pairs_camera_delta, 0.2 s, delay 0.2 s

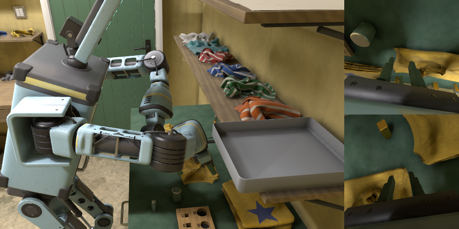R 167 226 1154, 45 75 49, 11 50 -86, 34. L 28 222 1133, 49 73 48, -11 -50 86, 35. Base. Camera 1600, 0 -88 -47

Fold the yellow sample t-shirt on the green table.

R: position x=+3 y=+2 z=+1 rotation rx=+0.3 ry=+0.0 rz=+0.0 | L: position x=+4 y=+4 z=+1 rotation rx=-0.1 ry=+0.0 rz=-0.1 | base forward=+0 left=+0 turn_left=+0.0
